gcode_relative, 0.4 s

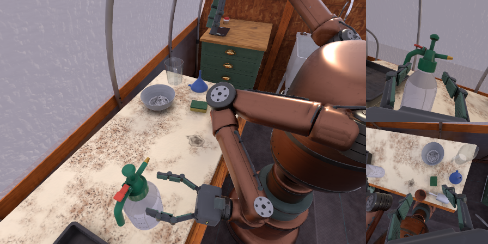R 550 -133 454, 17 20 -97, 43 -90 -11, 92. L 505 486 204, 97 21 12, 21 -98 -1, 96. Camera 341 664 737, 28 -64 -72, -92 -39 -1

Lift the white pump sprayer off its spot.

T2 G91 G1 X15.5 Y1.8 Z-68.9 A-2.0 B7.6 C0.2 S137.6
